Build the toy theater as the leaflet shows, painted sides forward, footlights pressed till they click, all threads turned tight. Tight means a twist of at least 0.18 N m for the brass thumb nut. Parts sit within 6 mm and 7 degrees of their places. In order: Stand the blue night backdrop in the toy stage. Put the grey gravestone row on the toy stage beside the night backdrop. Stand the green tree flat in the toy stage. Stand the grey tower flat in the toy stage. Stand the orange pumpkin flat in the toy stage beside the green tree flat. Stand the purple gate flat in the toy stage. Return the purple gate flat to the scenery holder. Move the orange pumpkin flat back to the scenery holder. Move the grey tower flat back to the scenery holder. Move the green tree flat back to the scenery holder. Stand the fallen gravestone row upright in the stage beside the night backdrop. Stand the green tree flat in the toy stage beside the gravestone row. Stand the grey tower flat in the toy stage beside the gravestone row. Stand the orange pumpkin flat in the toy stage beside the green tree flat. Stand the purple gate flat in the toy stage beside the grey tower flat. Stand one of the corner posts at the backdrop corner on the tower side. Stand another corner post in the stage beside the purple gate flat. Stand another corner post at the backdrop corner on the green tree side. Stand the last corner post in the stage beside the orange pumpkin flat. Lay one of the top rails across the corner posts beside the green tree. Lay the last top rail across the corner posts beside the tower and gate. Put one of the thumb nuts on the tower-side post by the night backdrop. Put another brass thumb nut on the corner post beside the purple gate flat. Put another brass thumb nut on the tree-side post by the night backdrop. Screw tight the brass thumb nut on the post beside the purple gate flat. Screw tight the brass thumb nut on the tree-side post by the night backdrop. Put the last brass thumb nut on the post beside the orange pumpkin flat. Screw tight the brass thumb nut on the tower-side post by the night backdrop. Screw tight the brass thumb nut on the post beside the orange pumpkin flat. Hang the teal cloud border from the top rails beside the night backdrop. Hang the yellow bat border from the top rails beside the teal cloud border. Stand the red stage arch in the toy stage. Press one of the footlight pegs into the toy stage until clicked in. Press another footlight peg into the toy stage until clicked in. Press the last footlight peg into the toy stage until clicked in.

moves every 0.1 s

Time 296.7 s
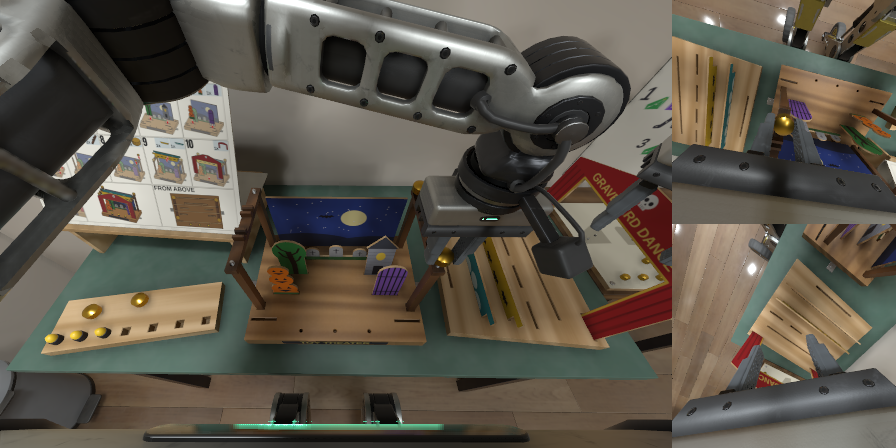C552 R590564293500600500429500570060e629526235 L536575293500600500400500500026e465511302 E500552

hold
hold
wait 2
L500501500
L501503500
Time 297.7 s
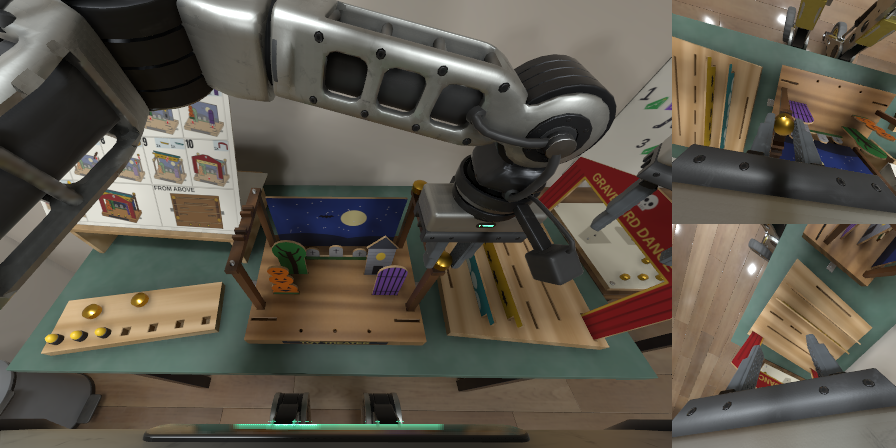C552 R590564293500600500429500570060e629526235 L536578293500600500400500500026e465512302 E500552

L500500500
hold
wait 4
L500500501500500500512
hold
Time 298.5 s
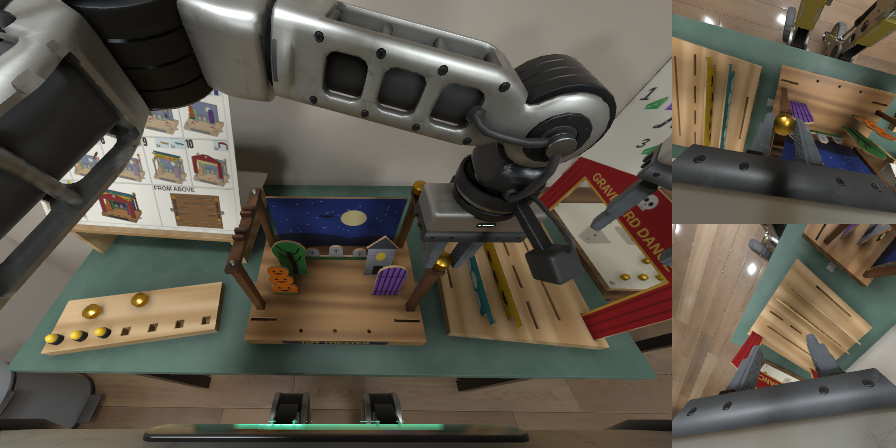C552 R590564293500600500429500570060e629526235 L536578293500600500400500500038e465512302 E500552

hold
hold
L499496500
L497486500
L489476500500497500500
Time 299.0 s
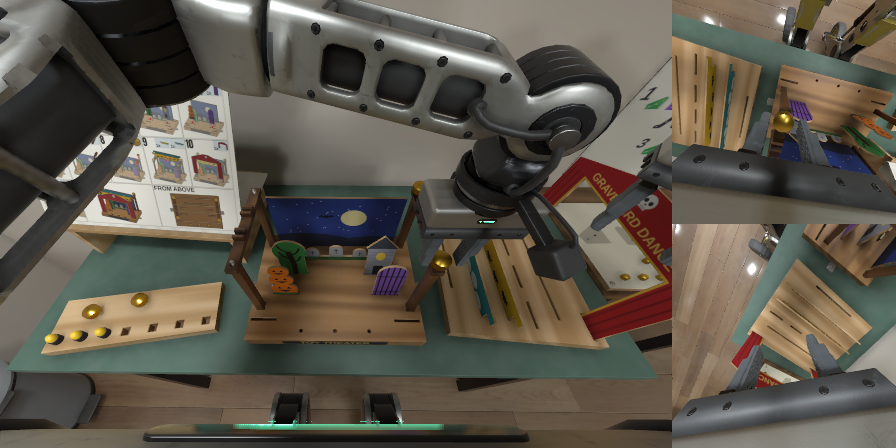C552 R590564293500600500429500570060e629526235 L535575293500600500400500500038e465511302 E500552

L476470500500492500500
L463472501500488500503
L453479502500486500500
L447487501499484500500
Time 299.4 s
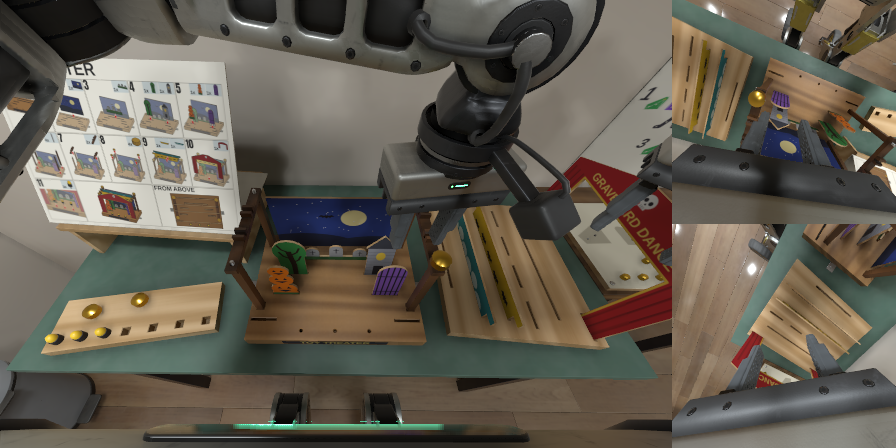C552 R590564293500600500429500570060e629526235 L521564294500600500401500484041e450504303 E500552

L445494501499483500500
L445499501500483500500e445495493
L445503502500483501500e445497489
L445506502499483501500e445501485
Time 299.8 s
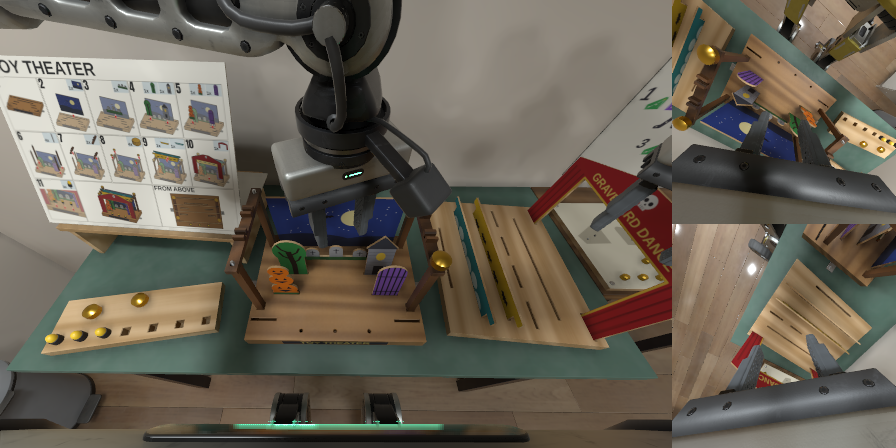C552 R590564293500600500429499570060e629526235 L497563294501600500408501460041e425502300 E500552

L445508502499482501500
L445510501500483501500
L446512501500483500500
L447513501500483500500
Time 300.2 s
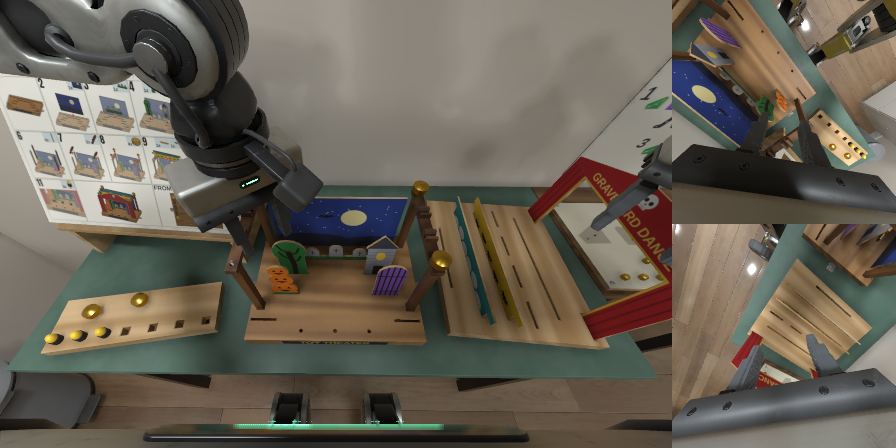C552 R590563293500600500429499570060e629526235 L474567294501600500422500438041e401506290 E500552

L447514502500484501500
L447516502500484501500
L448518501500484501500e459517455
L448519501500484500500
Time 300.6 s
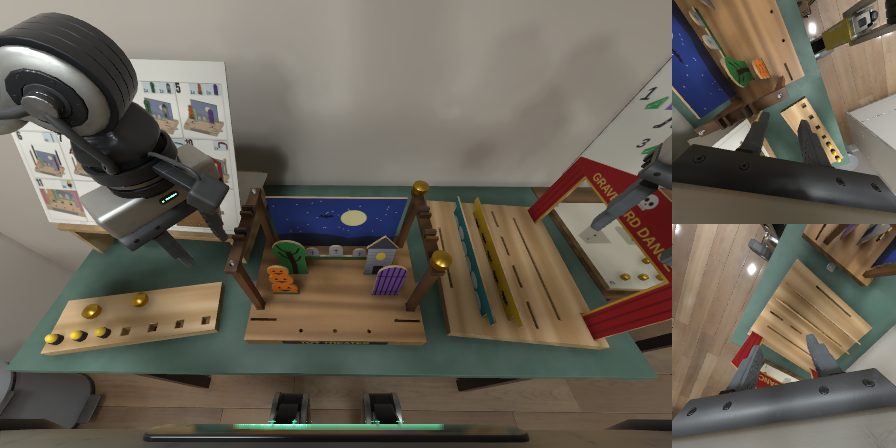C552 R590563293500600500429500570060e629526235 L451574295501600500439500421041e382514273 E500552

L449520502500484500500
L450523501499484501500
L450524502500484501500
L451526502500485501500
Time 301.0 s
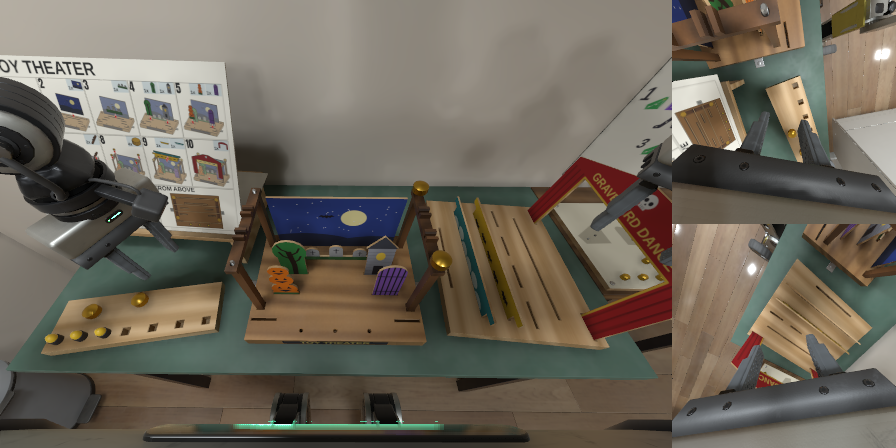C552 R590564293500600500429500570060e629526235 L429583295501600500460500408041e372523252 E500552

L453528501500486501500
L455531501500486500500
L457534501500487500500
L461537501500488501500
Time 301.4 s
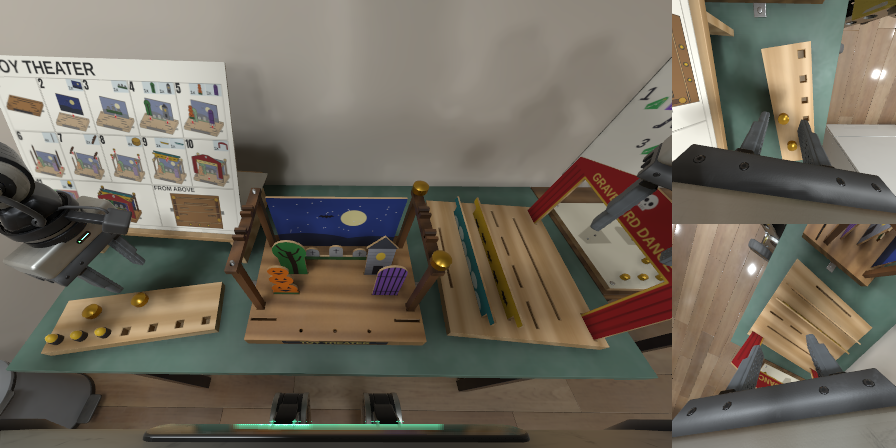C552 R590564293500600500429500570060e629526235 L409597296501600499480500402041e369528237 E500552

L468540501501490501500
L477537501501493500500
L487529500500496500500
L495519501
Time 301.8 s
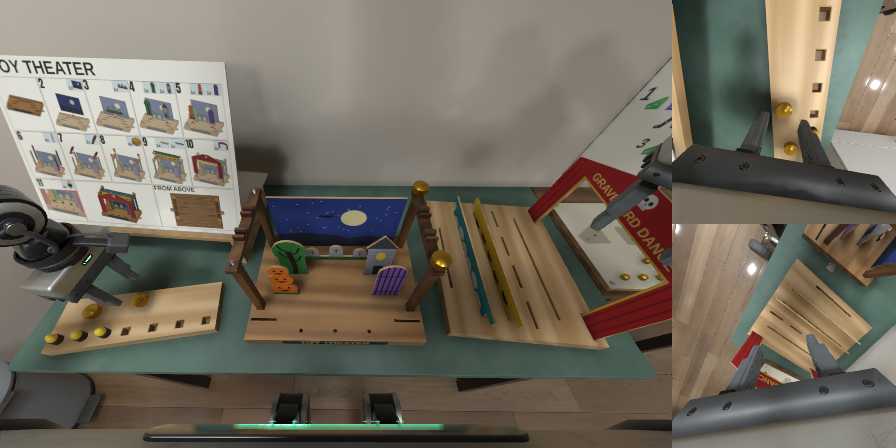C552 R590564293500600500429500570060e629526235 L399612296501600500491500400041e369530236 E500552

L499511501
L500505500
hold
L500500500500499500500
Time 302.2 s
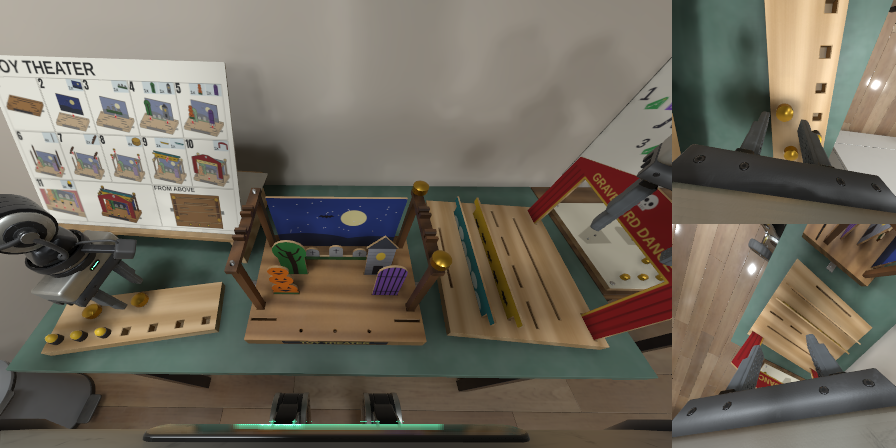C552 R590564293500600500429500570060e629526235 L398615296500600500491500400041e369530238 E500552

hold
hold
hold
L501506500
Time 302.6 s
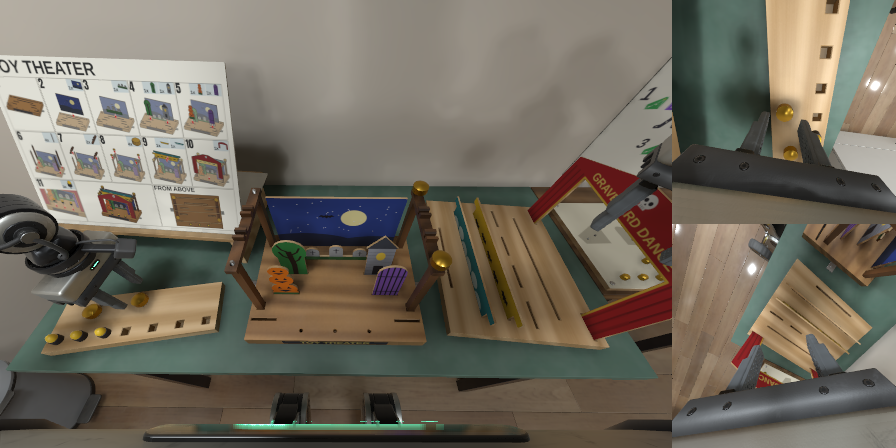C552 R590564293500600500429500570060e629526235 L398615296500600500492500400041e369530238 E500552

L501512500
L500516500
L500517500
L501514500
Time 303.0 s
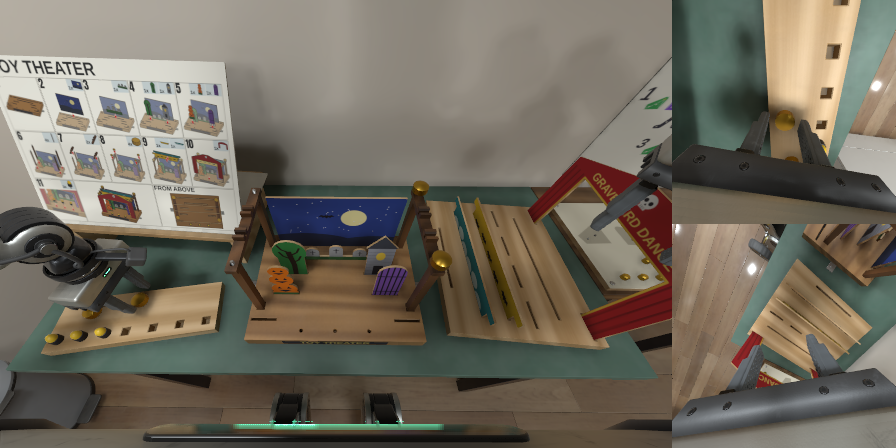C552 R590564293500600500429500570060e629526235 L399622296500600499492499400041e369530241 E500552

L500510500
L500505500501500501500
hold
L501500499500500500500
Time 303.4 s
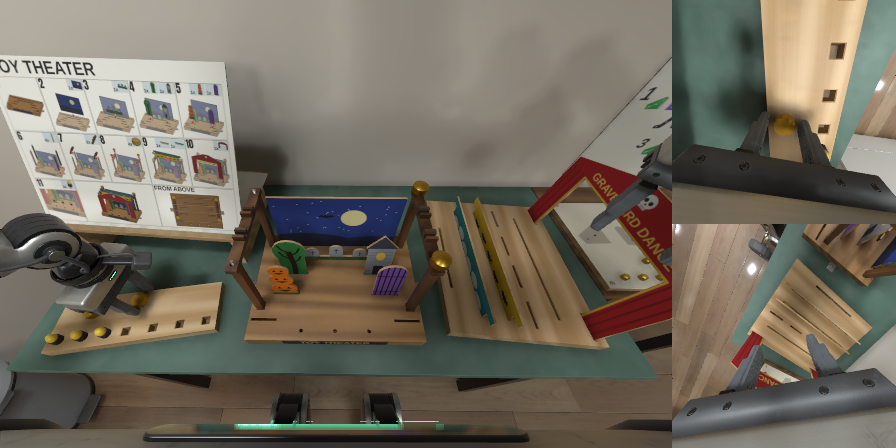C552 R590564293500600500429500570060e629526235 L399624296500600500492500400041e370531242 E500552

L500500500500500500460
hold
hold
hold
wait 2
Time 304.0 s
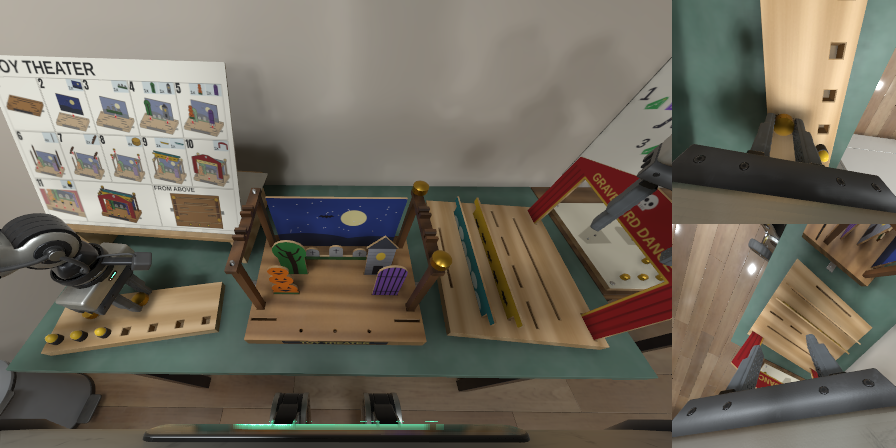C552 R590564293500600500429500570060e629526235 L399624296500600500492500400026e370531242 E500552

R494494500500495500500 L500490500
R486488500500487500500 L501479501
R473487500500475500500 L506467503500496500500
R461491500500465500478 L512458507500491499500
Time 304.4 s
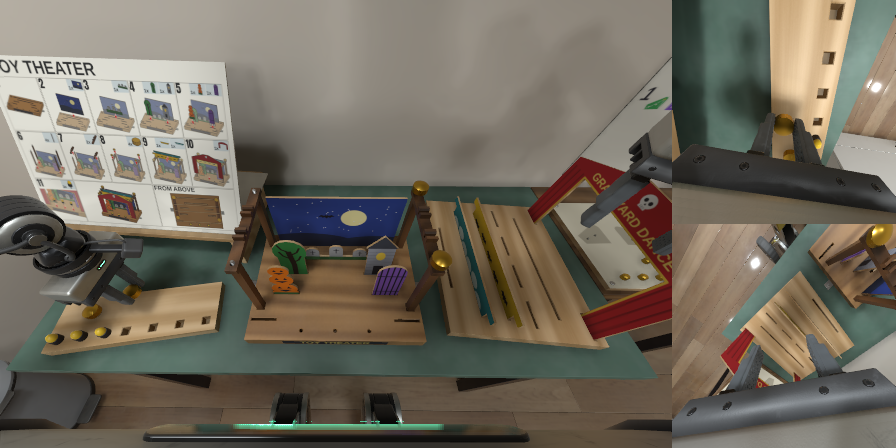C552 R582559293500600500413500549060e629525240 L400614297500600500496500400026e369530239 E500552

R454495501500458500500 L519455510500487500500
R452498501500455500500 L525456513499484500500
R451501500500454500500 L529459516499481500500
R450504500500454501500e481490547 L530460517500479500500
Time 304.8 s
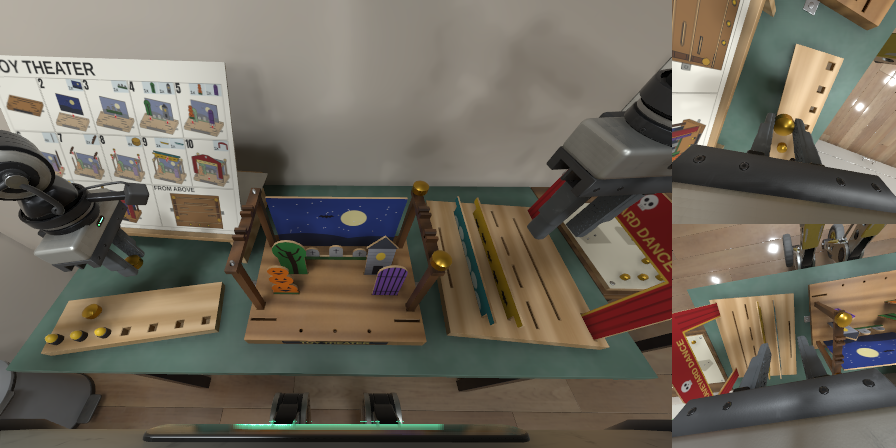C552 R561559293500600500401500484038e624523259 L411595303500600500521500402026e370528244 E500552

R450508500500455501500 L532462518500477500500e507488531
R452511500500456500500 L534463519500476500500e510484536
R456516500500460500500 L535465520500476500500e513484538
R463519501500466501500 L536467519500475499500e516484537
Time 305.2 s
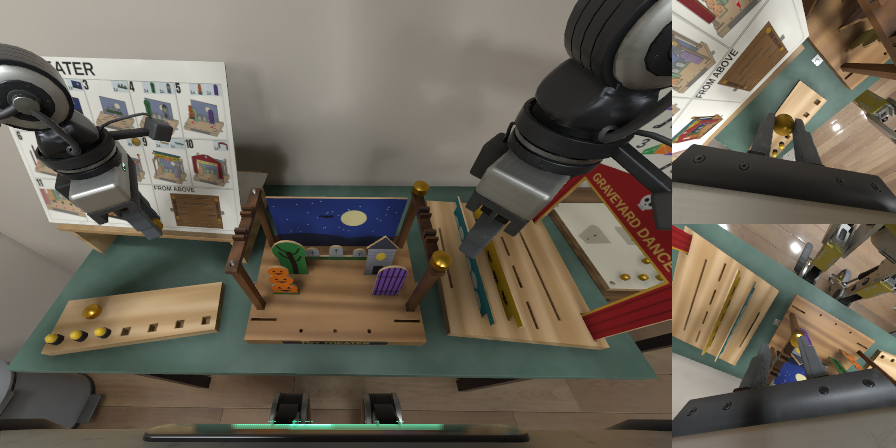C552 R541564293500600500430501429038e613520279 L426579311500600500554500416026e374522259 E500552

R476518501500477501500 L537469520500474499500e519482537
R488515500500488501500 L539470521500473500500e523481538
R495510500 L541473522501472500500e527481537
R499505500 L542477523501471500500
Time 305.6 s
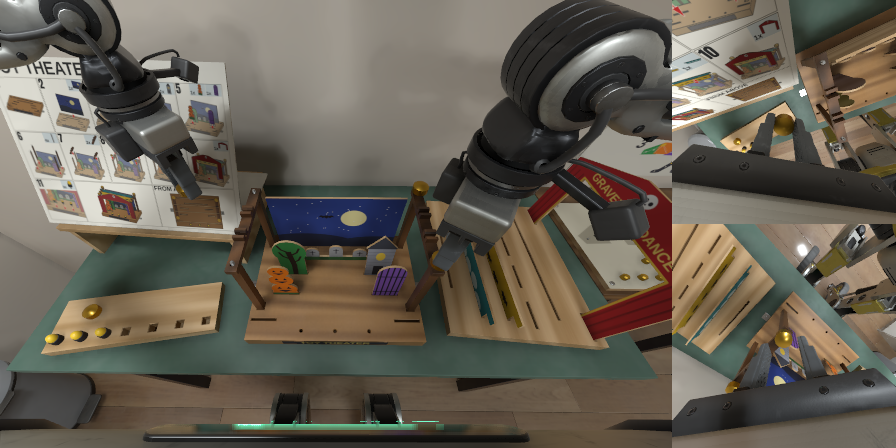C552 R535570293500600500443500418038e607523286 L443567320500600500583500444026e384514275 E500552

R500502500500500500500 L542486523500471500500
L541496522500472500500
L533512518500477500500
L522524513501483499500
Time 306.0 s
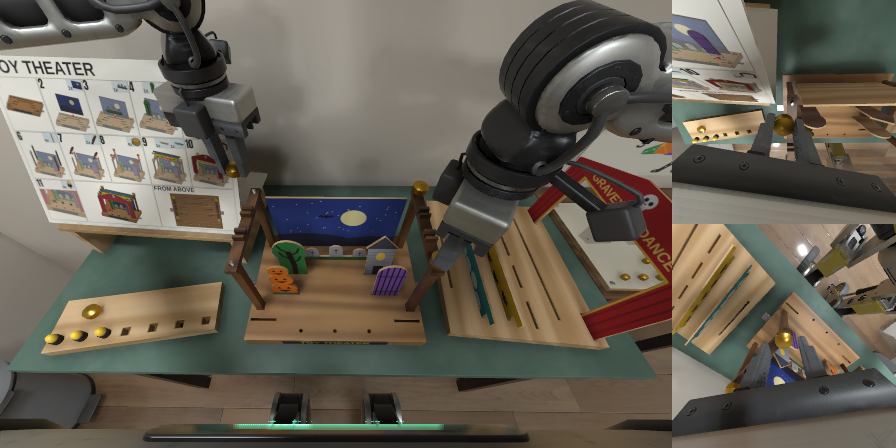C552 R536570293500600500443500418038e607524286 L459568329499600499598500478026e397510289 E500552

L511525507501491499500
L504519503
R500500500 L501512501500499500500
L500506500
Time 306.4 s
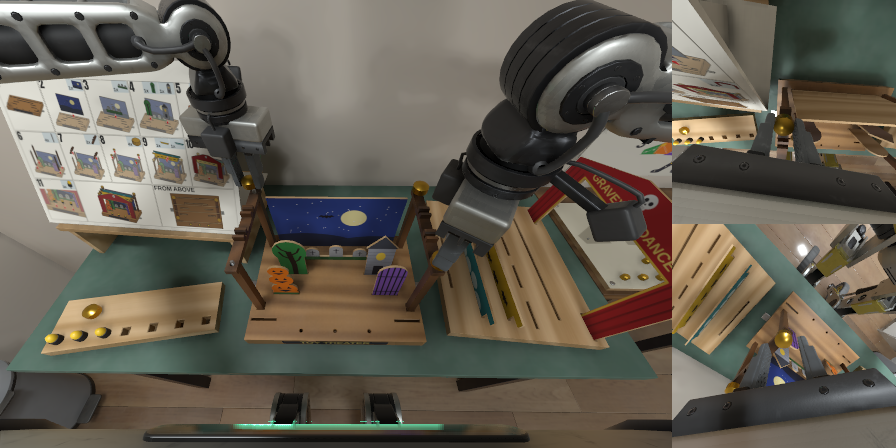C552 R536570293500600500443500418038e607524286 L461575330500600500599500484026e400514292 E500552

L500502500
hold
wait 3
L500501499
L501503500
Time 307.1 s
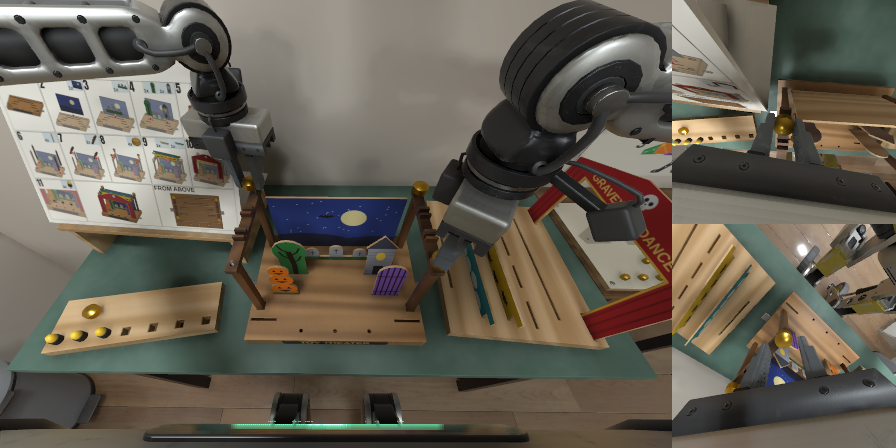C552 R536570293500600500443500418038e607524286 L461576330500600500599500484026e400514292 E500552

L501505500
L501505500
L501505500
L500504500
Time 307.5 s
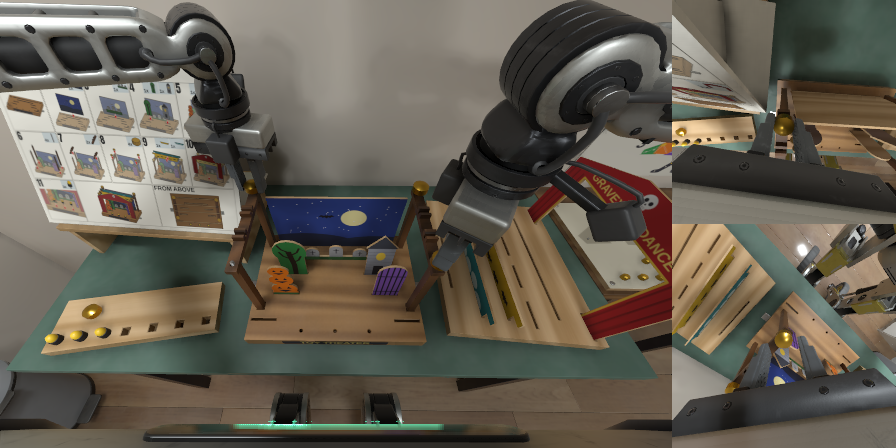C552 R536570293500600500443500418038e607524286 L461578330500600500599500484026e400515292 E500552

hold
hold
R500505500
R500511500
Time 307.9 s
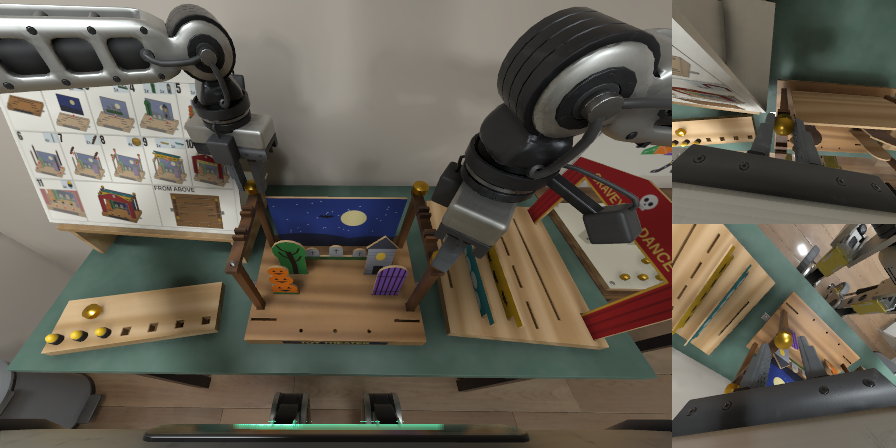C552 R536572293500600500443500418038e607524286 L461578330500600500599500484026e400515292 E500552

R500514501
R500514501
R500512500
R500509500500500500479
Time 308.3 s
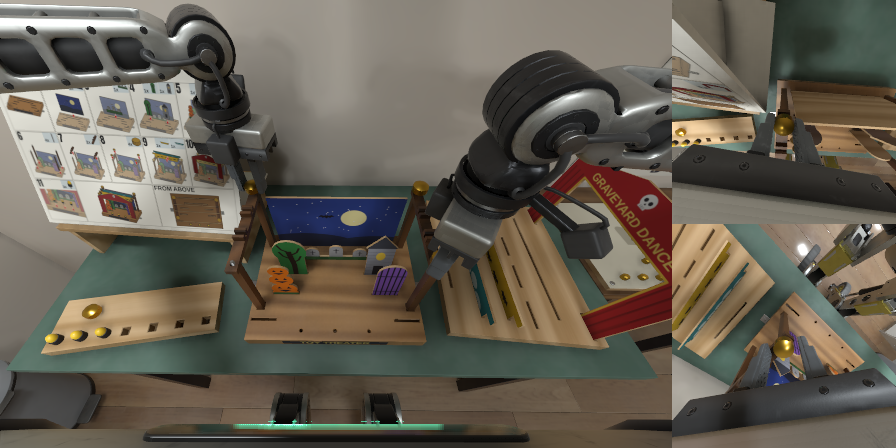C552 R536577293500600500443500418038e607527286 L461578330500600500599500484026e400515292 E500552

hold
hold
hold
R500501500500502500500
R500501500500513500500
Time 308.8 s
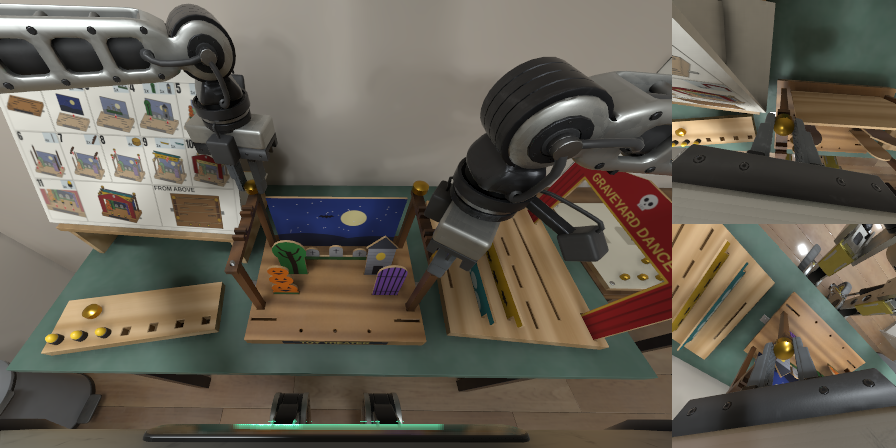C552 R536578293500600500442500419026e608528286 L461578330500600500599500484026e400515292 E500552

R500501500500526500500
R500501500500541500500
R500501501500551500500
R500501501500556500500
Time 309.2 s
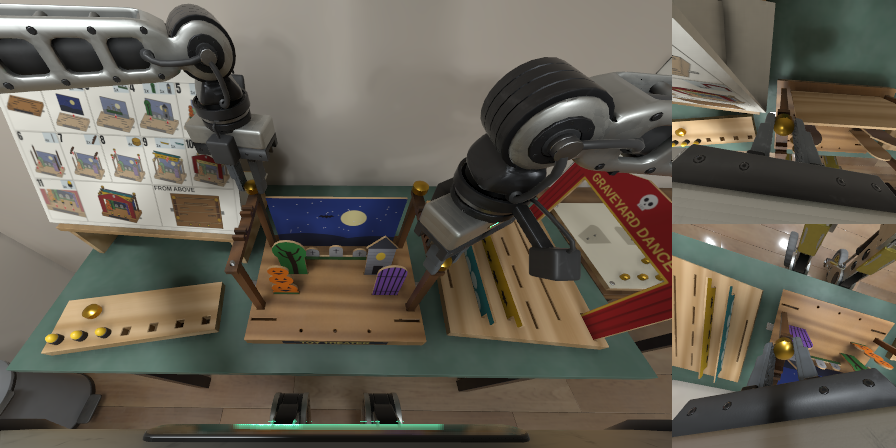C552 R536578293500600500408500461026e608528286 L461578330500600500599500484026e400515292 E500552

R500501500500557500500e501498500
R500501500500557500500
R500501500500557500500
R500501501500557500500
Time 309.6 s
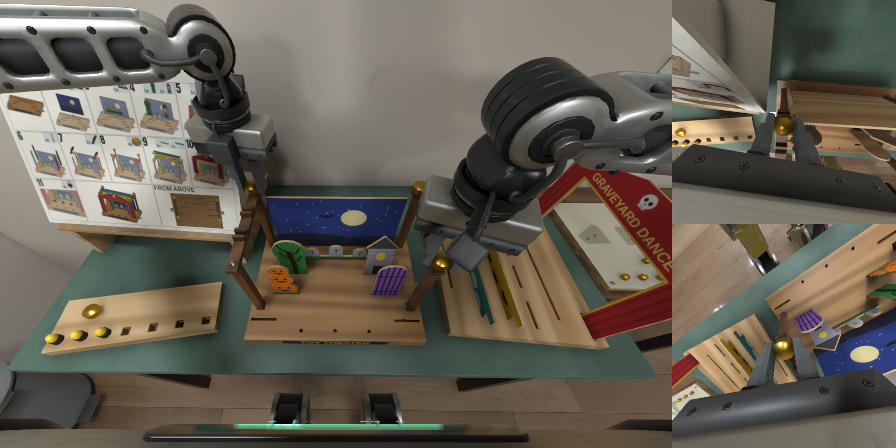C552 R536578293500600500409500542026e608527286 L461578330500600500599500484026e400515292 E500552

R500501501500557500500e499498501
R500501500500558500500
R500501500500557500500
R500501500500557500500e500496499
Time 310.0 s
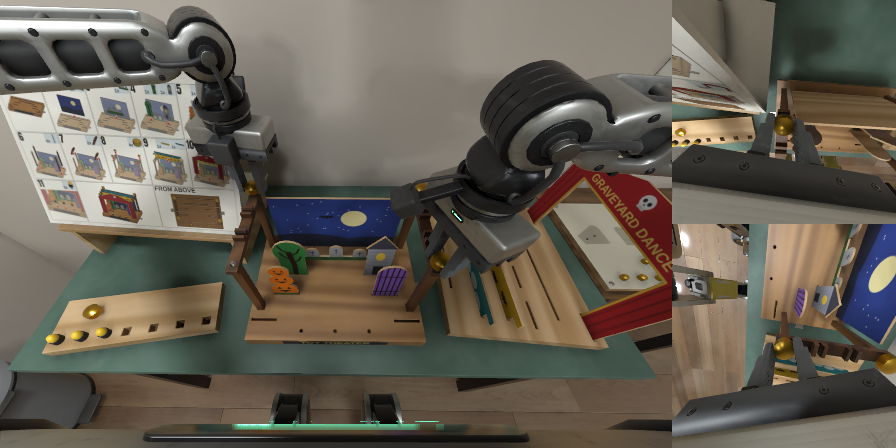C552 R536578293500600500471500596026e608527286 L461578330500600500599500484026e400515292 E500552

R500501501500557500500
R500501500500557500500
R500501500500556500500
R500501500500556500500
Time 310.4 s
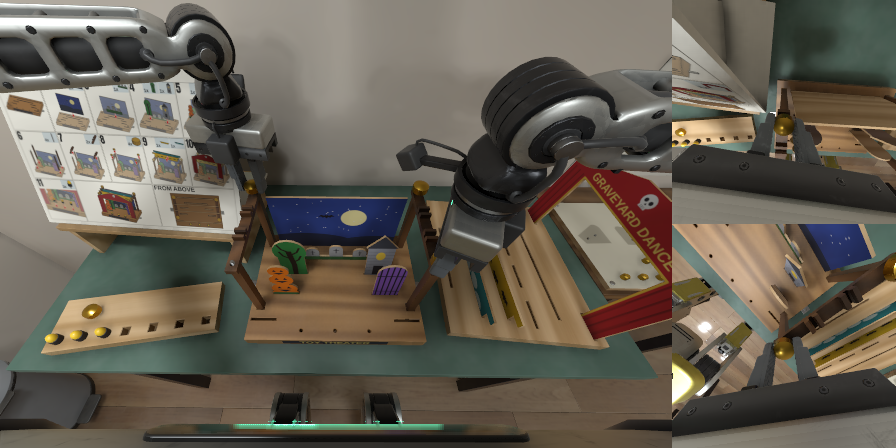C552 R536578293500600500552500585026e608526286 L461578330500600500599500484026e400515292 E500552

R500501501500557500500
R500501501500557500500e499497500
R500501500500557500500
R500501500500556499500
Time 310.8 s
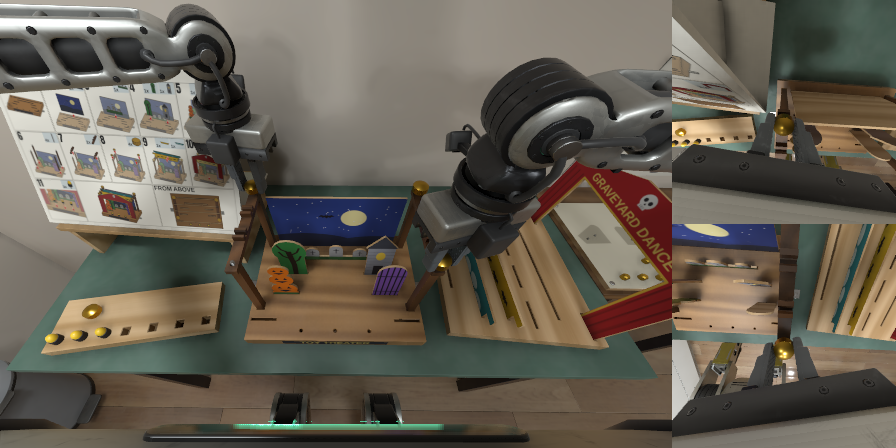C552 R536578293500600500598500518026e608525286 L461578330500600500599500484026e400515292 E500552

R500501500500556500500
R500501500500557500500
R500501500500557500500e499497500
R499501501500556500500
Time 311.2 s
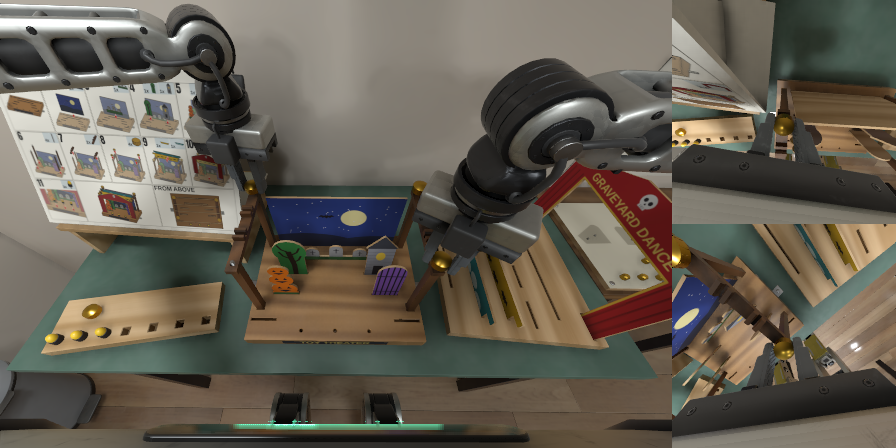C552 R536578293500600500579500439026e608525286 L461578330500600500599500484026e400515292 E500552

R500501500500555500500
R500501500500546500500
R500501500500535500500
R500501501500519500500
